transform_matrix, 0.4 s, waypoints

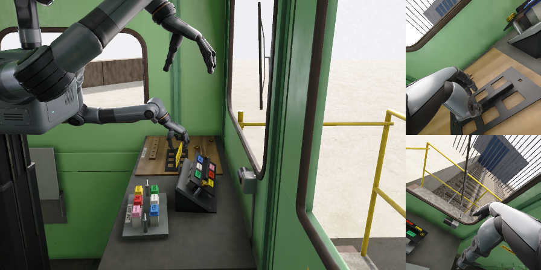R 562 -151 519, 0 0 -100, 100 0 0, 96, tips 17 -13 122, 29 106 123, 6 107 125, -18 107 121. L 451 427 70, -1 -1 -100, -99 -12 1, 32, tips 17 -22 123, 26 -71 125, 6 -71 124, -13 -40 67. Base. Camera 655 -1095 639, -5 95 -31, 100 6 1
right matrix: 0.000 1.000 0.000 0.562 1.000 0.000 0.000 -0.151 0.000 0.000 -1.000 0.519; gripper: 0.096; thumb: 0.017 -0.013 0.122; index: 0.029 0.106 0.123; middle: 0.006 0.107 0.125; ring: -0.018 0.107 0.121
left matrix: 0.119 -0.993 -0.011 0.451 -0.993 -0.119 -0.008 0.427 0.006 0.012 -1.000 0.070; gripper: 0.032; thumb: 0.017 -0.022 0.123; index: 0.026 -0.071 0.125; middle: 0.006 -0.071 0.124; ring: -0.013 -0.040 0.067
base: 0.000 0.000 0.000

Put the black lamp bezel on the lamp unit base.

right matrix: 0.000 1.000 0.000 0.561 1.000 0.000 0.000 -0.152 0.000 0.000 -1.000 0.519
left matrix: 0.119 -0.993 -0.001 0.448 -0.993 -0.119 0.002 0.425 -0.002 0.001 -1.000 0.039; thumb: 0.016 -0.022 0.123; middle: 0.006 -0.070 0.124
